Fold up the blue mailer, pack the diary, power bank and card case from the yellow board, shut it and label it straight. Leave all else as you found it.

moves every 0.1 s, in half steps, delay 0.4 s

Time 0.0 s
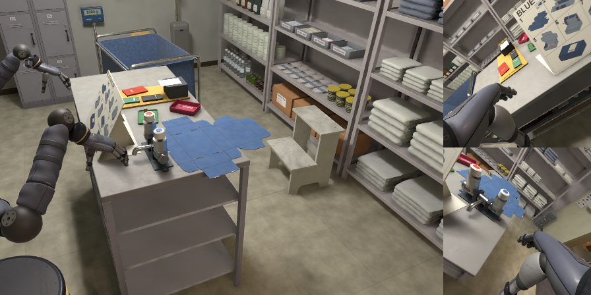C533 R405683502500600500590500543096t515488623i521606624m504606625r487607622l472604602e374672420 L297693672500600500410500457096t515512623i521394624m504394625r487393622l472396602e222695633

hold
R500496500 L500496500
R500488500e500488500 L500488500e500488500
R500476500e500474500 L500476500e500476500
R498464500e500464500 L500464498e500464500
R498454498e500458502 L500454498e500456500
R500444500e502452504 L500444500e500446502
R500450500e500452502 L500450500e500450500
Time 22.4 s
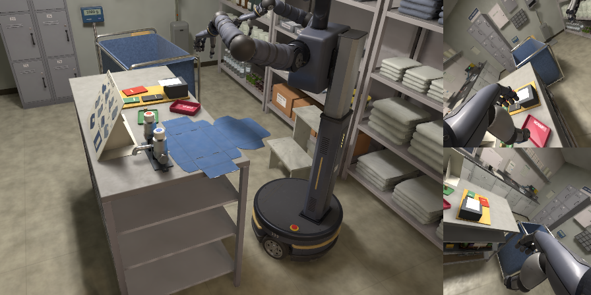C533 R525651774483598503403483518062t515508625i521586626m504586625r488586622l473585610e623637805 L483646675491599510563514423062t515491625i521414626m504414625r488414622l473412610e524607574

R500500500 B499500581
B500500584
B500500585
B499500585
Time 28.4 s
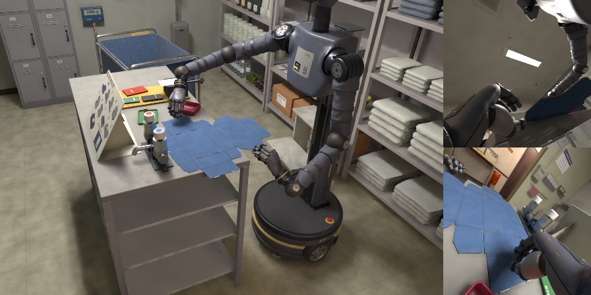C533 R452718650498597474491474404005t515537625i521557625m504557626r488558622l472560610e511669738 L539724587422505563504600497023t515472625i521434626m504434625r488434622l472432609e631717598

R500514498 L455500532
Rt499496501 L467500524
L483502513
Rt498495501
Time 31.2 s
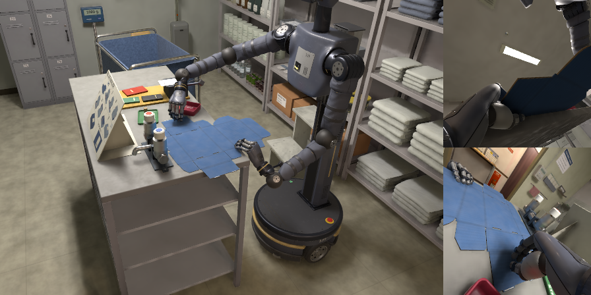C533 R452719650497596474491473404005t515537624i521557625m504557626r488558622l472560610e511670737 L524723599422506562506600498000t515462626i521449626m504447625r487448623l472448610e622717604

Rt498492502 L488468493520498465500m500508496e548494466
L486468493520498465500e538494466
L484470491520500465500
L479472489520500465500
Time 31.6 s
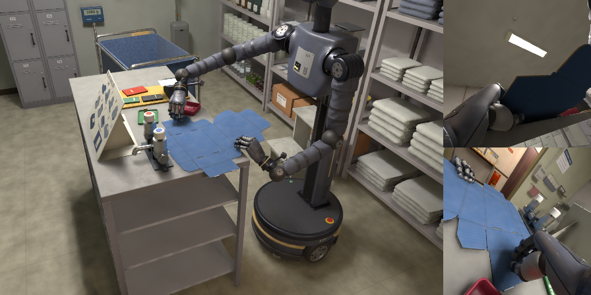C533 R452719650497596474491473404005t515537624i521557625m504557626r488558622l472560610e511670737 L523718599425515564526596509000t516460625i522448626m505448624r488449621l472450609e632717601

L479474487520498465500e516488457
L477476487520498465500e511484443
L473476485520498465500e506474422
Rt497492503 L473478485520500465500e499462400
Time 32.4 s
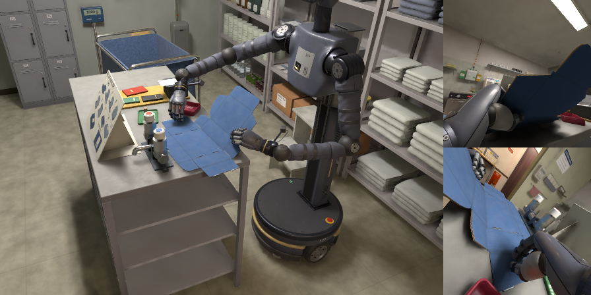C533 R453719650497596474491473404005t515537624i521557625m504557626r488558622l472560610e511670737 L517706595436532570569565533000t516460625i522449626m504449624r488449621l472450609e640710576

Rt498491501 L469490485520500465500
L471494487519500467500
Rt498492501 L471498485519498467500
L469500483519500467500
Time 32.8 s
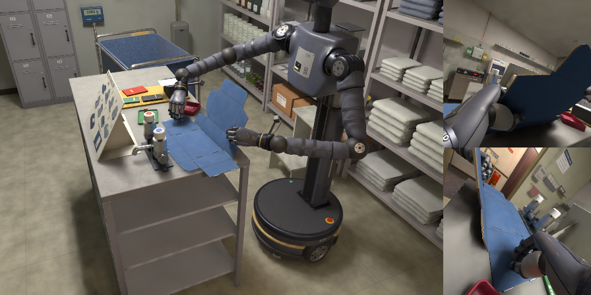C533 R453719650497596474491473404005t515537625i521557625m504557626r488558622l472560610e511670737 L511702593445536576582541540000t516460625i522449626m504449624r488449621l473451609e634692550

L467502481518500465500
L467502481520500463500i497522489r500502499l499500500
L465504482520500463500
L467506483518500465500
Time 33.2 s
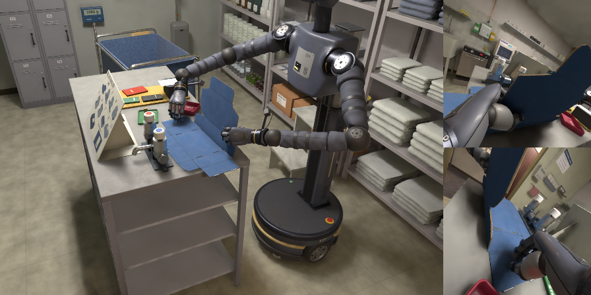C533 R453719650497596474491473404005t515537624i521557625m504557626r488558622l472560610e511670737 L506700590454537580588515544000t516460625i522449626m504449624r488449621l472450609e621668534

Rt497491502 L467508483518500465500
L467510483518500465500
L467512483518500463500
L469516483518500465500
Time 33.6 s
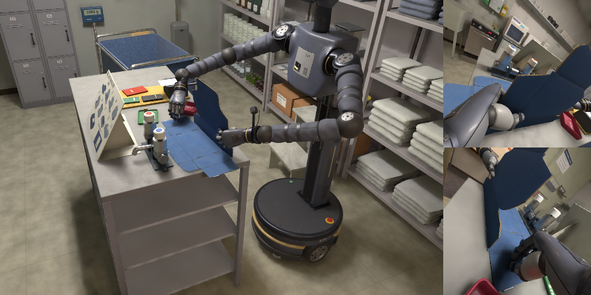C533 R452719650497596474491473404005t515537624i521557625m504557626r488558622l472560610e511670737 L500700586463536586589486544000t515460625i520448626m504449624r487449621l472450609e610655532

Rt497492502 L469518485518500465500
L471520485520500465500
L475516489517500471500
L494506498502500494500
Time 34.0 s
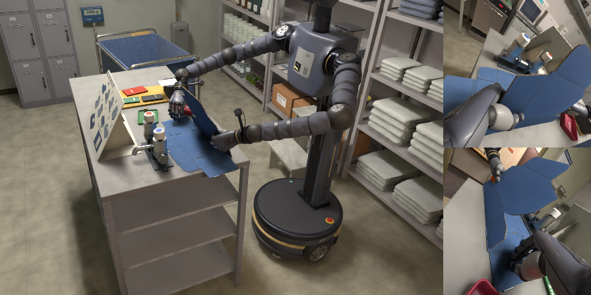C533 R452719650497596474491473404005t515537624i521557625m504557626r488558622l472560610e511670737 L494702583472532590581458540000t515460625i520448626m504448624r487449621l471450609e600650534

L510492508489500519500
L521486513481500531500l501502500
L523486515481500531500
L523486515481500531500
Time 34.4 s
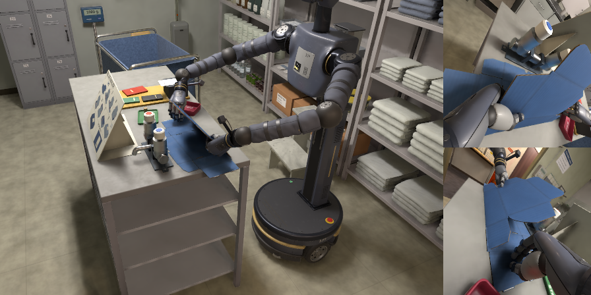C533 R452719650497596474491473404005t515537624i521557625m504557626r488558622l472560610e511670737 L490705580478526594570437534000t515460625i520448626m504448624r487449621l471450609e594651536

Rt497492501 L525490515481500533500
L525492515481500533500
L525496515483500531500
L523496517483500531500
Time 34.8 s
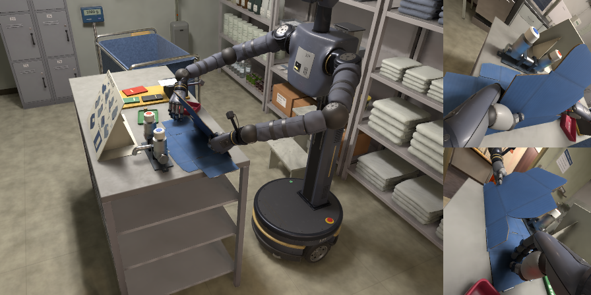C533 R452719650497596474491473404005t515537624i521557625m504557626r488558622l472560610e511670737 L494702583472532590581458540000t515460625i520448626m504448624r487449621l472450610e603651533

L525498517483500529500
Rt496493502 L525498517485500529500
L523502517485500531500
L525506517483502531500
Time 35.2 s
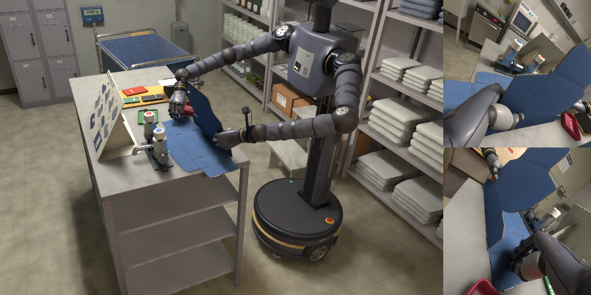C533 R452719650497596474491473404005t515537624i521557625m504557626r488558622l472560610e511670737 L500701586463537586588485544000t515460625i520448626m504448624r487449621l472451610e611656532

L523506517483500529500
L521506517483500529500e561612563
Rt497493501 L521508517485500531500e562630591
L525516513485500531500e562634619
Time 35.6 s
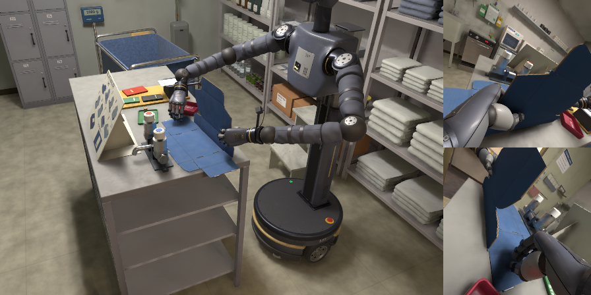C533 R453719650497596474491473404005t515537624i521557625m504557626r488558622l472560610e511670737 L505700589455538581589511544000t515460624i520448626m504448624r487449621l472451610e622670535

L523516513483498531500e548616632
L518516509485498527500e533584613
L514510505489500521500e518552581
L506506502494500510500
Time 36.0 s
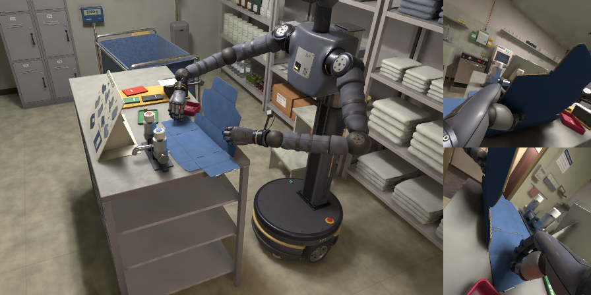C533 R452719650497596474491473404005t515537624i521557625m504557626r488558622l472560610e511670737 L510702592447537577584536541000t515460624i520448626m504448624r487449621l472451609e635694552

Rt498492502
hold
L498500498
hold
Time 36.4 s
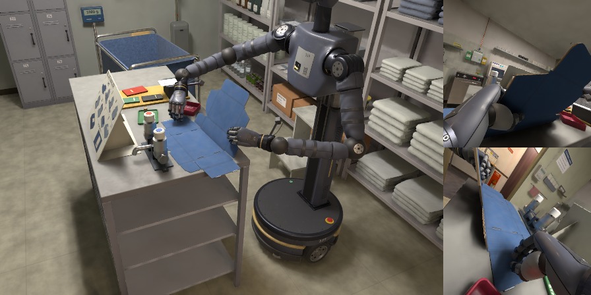C533 R452719650497596473491473404004t515538624i521557625m504557626r488558622l472560610e512670737 L514704594440534573576554537000t516459624i520448626m504448624r487449621l472451609e639707570

R498508500
R498496498502498500500 L500500498
R498460498 L510500502500496500500
R500422500 L524500505500492500500
R502404502t501503499e489456519 L545500518500486500500
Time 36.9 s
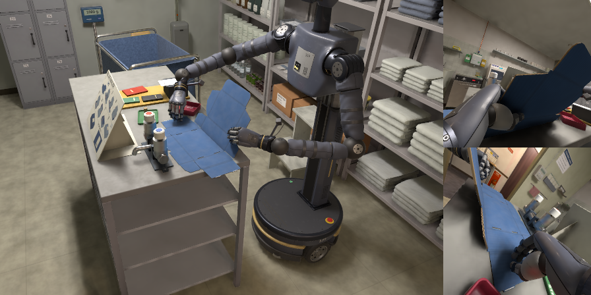C533 R452719650497596474491474404005t515537624i521557625m504557626r488558622l472560610e511670737 L514704594440534573576554537000t516459624i520448626m504448624r487449621l472451609e639707570

R504408502t502506499e489458515 L557500529500478500500
R502412500e488462509 L552500544500472500500t504462479i498524488r500501500l500501499
R498414500e488462505 L539500556500470500500
R498416498 L529500567502468500500
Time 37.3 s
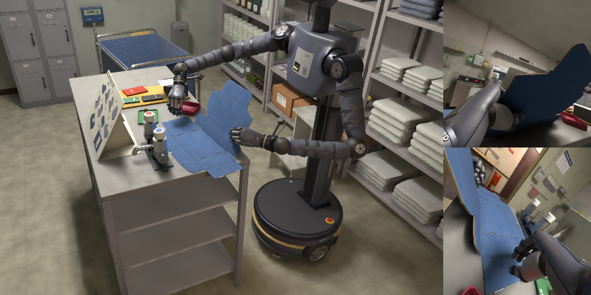C533 R452706650497597474492474404011t513531626i521557625m504557626r488558622l472560610e510664740 L519704596436534569573554541000t516459624i520448626m504448624r487449621l472451609e646707572

R500422500 L523500569502466500500r501503499
R500450502 L517500573500464500500
R500478502 L511500576500464500500
L505502576500464498500
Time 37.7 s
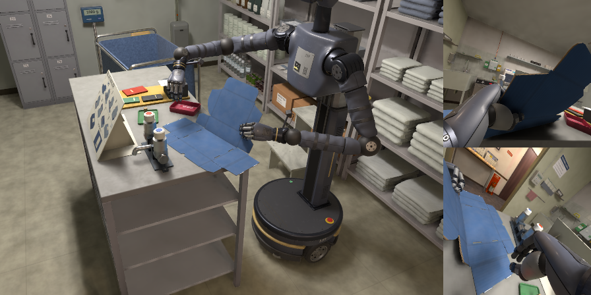C533 R452688650497597474492474404006t515536625i521557625m504557626r488558622l472560610e508656741 L528704606423534553562554556000t516460625i522448626m504448624r487448622l471451609e656704571

L499502572500464498500
L497500564500468500500
L498500552500474500500
L499500530500484500500
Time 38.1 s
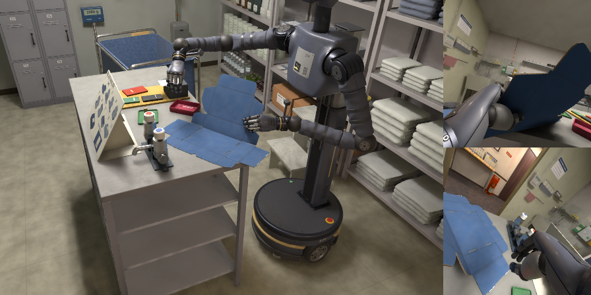C533 R452681650497597474492474404006t515536625i521557625m504557626r488558622l472560610e507653741 L530704621411534531546554571000t516460625i522448626m504448624r488449622l471451609e657711592

hold
hold
hold
L500500500
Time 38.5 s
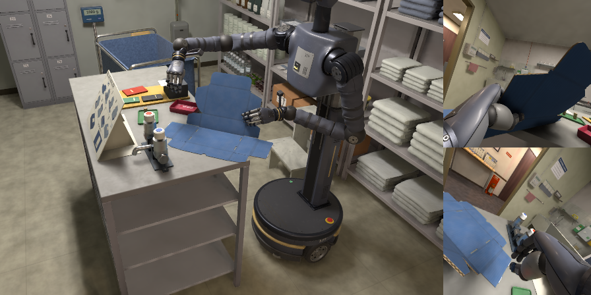C533 R452681650497597474492474404006t515536625i521557625m504557626r488558622l472560610e507653741 L530704632407534513531554578000t516460625i522448626m504448624r488449622l471451609e654714612

Lt504462479r500502499l502501500
L502500502
L502500502
hold
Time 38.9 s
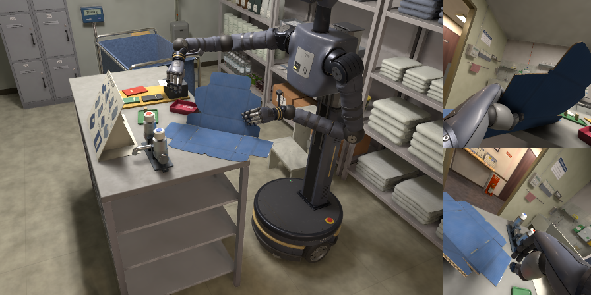C533 R452681650497597474492474404006t515536625i521557625m504557626r488558622l472560610e507653741 L529704632407534513531554578000t516460625i522448626m504448624r488449622l471451609e654714612

hold
R500492500t500492500i500508501m500508500r500508500l501507500 Lt501480492i498512495m500504498r500501500l500501500
R500486500t500484499i500517500m500512499r500517500l500512500 Lt500501500i500501500m500501500r500501500l500499500
R502488500t500476499i500523500m500518499r500522500l499519501 Lt500501500i500499500m500498500r500498500l500498500
Rt500473500i500525500m500527500r500524500l498525499 Lt500502500i501497500m500497500r500497500l500497500
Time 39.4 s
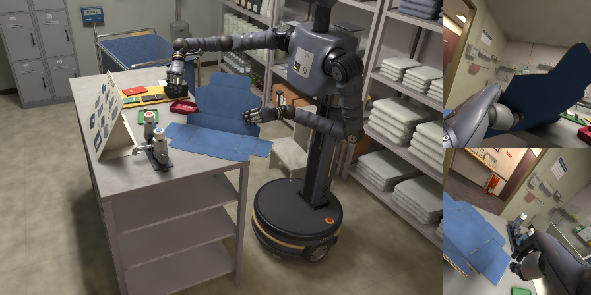C533 R452681650497597474492474404006t515536625i521557625m504557626r488558622l472560610e507653741 L530704632407534513531554578000t516460625i522448626m504448624r487449622l472451609e654714612

R500500500i500519500r500517500l500520498 Lt500502499i500496500m500496500r500495500l500496500
Rr500511499 L502500500t500506499i500489500m500492500r500492500l500488500
R500500494500504500500l501505499 L508500500500502504500t500512498i501481498m500487500r500487500l500486500
R502498490500508502500l501501500 L516502497502506508500t499510500i500484499m500490501
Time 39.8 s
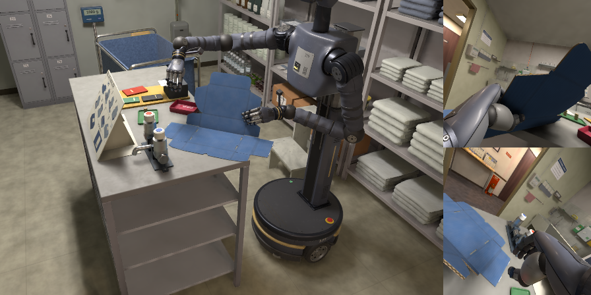C533 R452679650497597474492474404041t515518624i521576625m504572625r487576622l472576611e507653741 L530704632407534513531554578001t516463625i522447626m504447624r487448622l472450609e654714612

R503498482502516506500r500501500l501501500 L534504490505514518500t499505500i499492499l500492500
R503500476504522508500 L549506486505520526500i499500501l501495500
R505500474502522510500 L553510480507522530500t500499500i499503500
R505500476502520508500 L551512476509522530500i500502500
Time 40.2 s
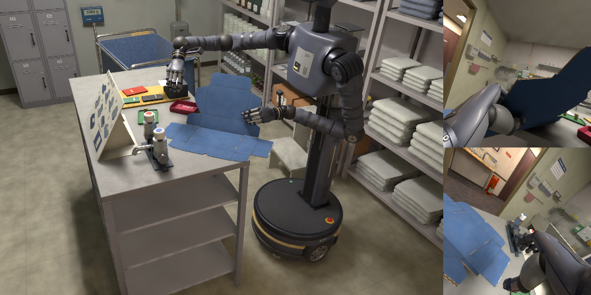C533 R452679649497597474490474404072t515503625i521590625m504590625r487590621l472593608e507653741 L531704632406532514531555578020t516471624i522436625m504437624r487437622l472437609e656714609

R503500482502518506500 L551512472509522528500
R501500488502512504500 L551506468505520524500
R502500494500506504500 L540480458494514510500
R500500498500504502500 L524452449482510495500
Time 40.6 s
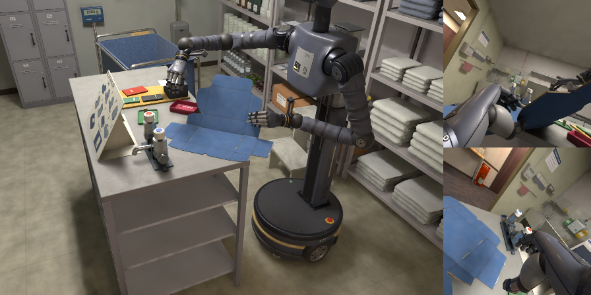C533 R453679645488597478477475406073t515503625i521591625m504590625r487591621l473592608e507651742 L541705629405514529531557576026t515474624i521433626m504433625r487433622l473431609e660709588

R500500500 L511442445471508485500
L502448446467510485500e516432419
L486466451467514487500
L472484453467518487500
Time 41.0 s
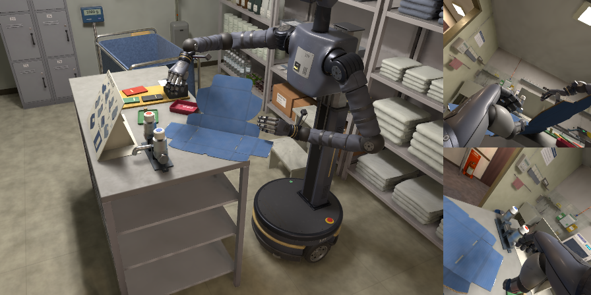C533 R453679642483596480471475408073t515503625i521591625m504590625r487591621l473592608e507651742 L550703621409504540534561571025t515474624i521433626m504433625r487433622l473431609e664700571

L466492456469520487500
L466494456469520489500
L466494456469520489500
L466494456469520487500
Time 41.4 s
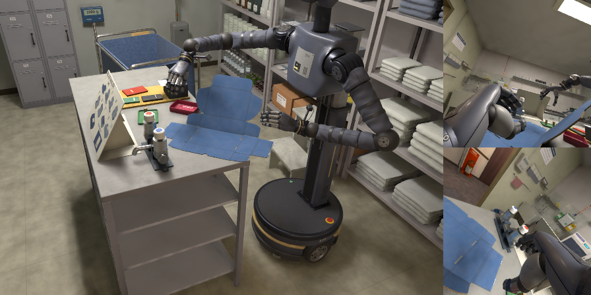C533 R453679642483597480470476408073t515503625i521591625m504590625r487591621l473592608e507651742 L549695611414523545547572552025t515474624i521433626m504433625r487433622l473431609e664686555

L466494456467522487500
L466494458469522489500
L468496461472518491500
L472496467476516491500
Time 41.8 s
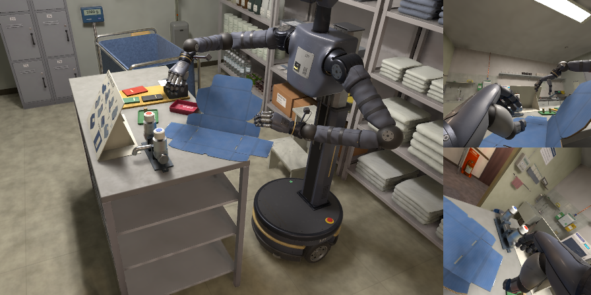C533 R452679642483597480470476408073t515503625i521591625m504590625r487591621l473592608e507651742 L542694601424541551559576526025t515474624i521433626m504433625r487433622l473431609e659675543

L475496469478514491500
L477496471480512493500
L479496475482512493500
L481496475482512493500
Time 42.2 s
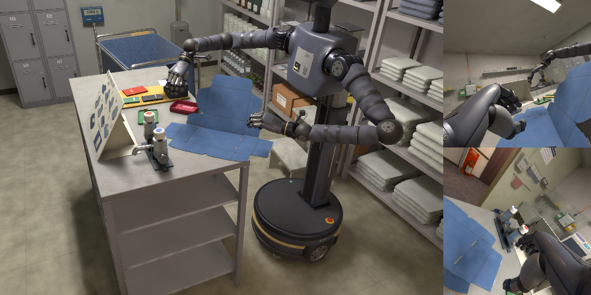C533 R452679642483597480470476408073t515503625i521591625m504590625r487591621l473592608e507651742 L535694593435558550567574500025t515474624i521433626m504433625r487433622l473431609e651664535

L479494473480512493500
L477494475480514493500
L477494475480514493500e461448488
L473496469478516491500e452452492
